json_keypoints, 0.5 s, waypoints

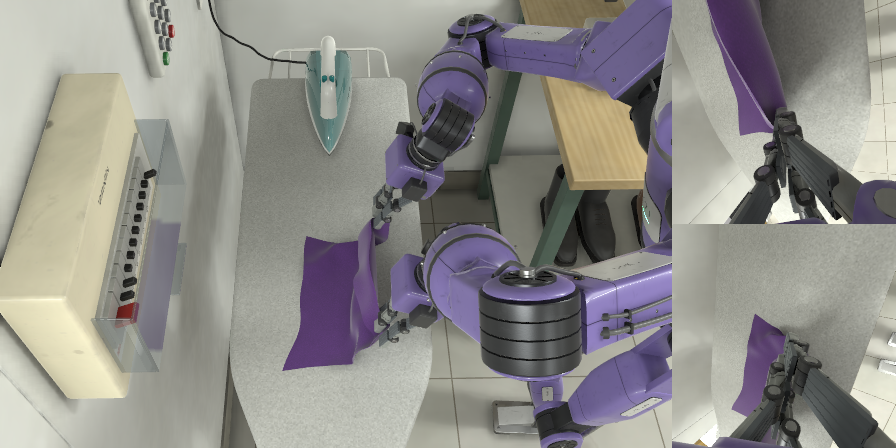R 486 -131 1010, 42 -1 -91, -91 3 -42, 0. L 488 97 980, 42 -1 -91, -91 3 -42, 0. Camera 568 682 2072, 0 -59 -81, -100 1 -1
{"right": {"points": [436.1, -130.3, 1118.9, 495.4, -131.7, 1014.2, 477.3, -131.1, 1005.8]}, "left": {"points": [437.8, 97.9, 1088.9, 478.8, 96.9, 975.7, 497.0, 96.4, 984.1]}}

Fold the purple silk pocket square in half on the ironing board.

{"right": {"points": [389.7, -128.3, 1109.7, 440.6, -133.0, 1000.7, 422.0, -131.4, 993.7]}, "left": {"points": [410.5, 101.0, 1057.7, 442.4, 98.9, 941.6, 461.1, 97.2, 948.5]}}
